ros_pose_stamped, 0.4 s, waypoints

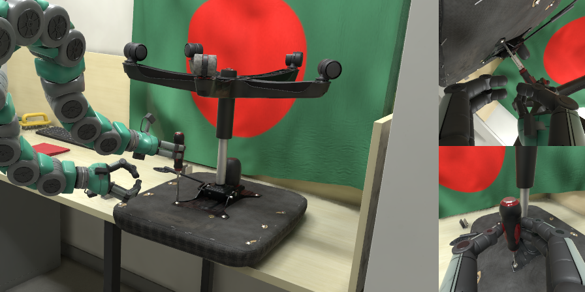R 775 -328 237, 86 -44 -26, -45 -89 -1, 25, tips 0 -21 144, 12 21 146, -12 20 145. L 683 -266 157, 75 -65 -13, 57 53 63, 12, tips 0 15 129, 12 -14 130, -12 -14 130. Camera -406 -931 591, 90 36 -25, 39 -92 7
right_pose: {position: {x: 0.7746, y: -0.3280, z: 0.2373}, orientation: {x: 0.772, y: -0.189, z: 0.592, w: 0.137}}
right_gripper: {position: 0.0249}
right_thumb: {thumb_x: 0.0000, thumb_y: -0.0212, thumb_z: 0.1443}
right_index: {index_x: 0.0115, index_y: 0.0212, index_z: 0.1458}
right_middle: {middle_x: -0.0115, middle_y: 0.0204, middle_z: 0.1455}
left_pose: {position: {x: 0.6829, y: -0.2663, z: 0.1566}, orientation: {x: 0.482, y: 0.575, z: -0.011, w: 0.661}}
left_gripper: {position: 0.0123}
left_thumb: {thumb_x: 0.0000, thumb_y: 0.0153, thumb_z: 0.1292}
left_index: {index_x: 0.0115, index_y: -0.0143, index_z: 0.1302}
left_middle: {middle_x: -0.0115, middle_y: -0.0139, middle_z: 0.1303}

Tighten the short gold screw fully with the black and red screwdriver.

right_pose: {position: {x: 0.7764, y: -0.3273, z: 0.2393}, orientation: {x: 0.761, y: -0.219, z: 0.588, w: 0.165}}
right_gripper: {position: 0.0103}
right_thumb: {thumb_x: 0.0000, thumb_y: 0.0050, thumb_z: 0.1323}
right_index: {index_x: 0.0115, index_y: -0.0024, index_z: 0.1359}
right_middle: {middle_x: -0.0115, middle_y: -0.0021, middle_z: 0.1360}
left_pose: {position: {x: 0.6824, y: -0.2659, z: 0.1563}, orientation: {x: 0.482, y: 0.575, z: -0.011, w: 0.661}}
left_gripper: {position: 0.0118}
left_thumb: {thumb_x: 0.0000, thumb_y: 0.0154, thumb_z: 0.1292}
left_index: {index_x: 0.0115, index_y: -0.0134, index_z: 0.1299}
left_middle: {middle_x: -0.0115, middle_y: -0.0139, middle_z: 0.1302}
